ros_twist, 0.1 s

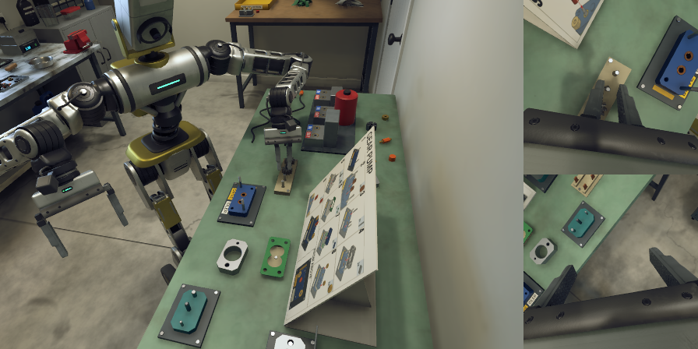R 438 -371 1064, 47 -2 -88, -6 -100 0, 110. L 423 175 924, 34 -27 -90, -61 -79 1, 21. Base. Camera 998 -364 1558, -60 47 -65, 65 76 -6

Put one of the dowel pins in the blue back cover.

right_twist: {linear: {x: 0.000, y: 0.000, z: 0.000}, angular: {x: 0.00, y: 0.00, z: 0.00}}
right_gripper: {position: 0.110}
left_twist: {linear: {x: -0.001, y: 0.004, z: -0.004}, angular: {x: 0.00, y: 0.00, z: 0.00}}
left_gripper: {position: 0.021}
cmd_vel: {linear: {x: 0.000, y: 0.000}, angular: {z: 0.00}}
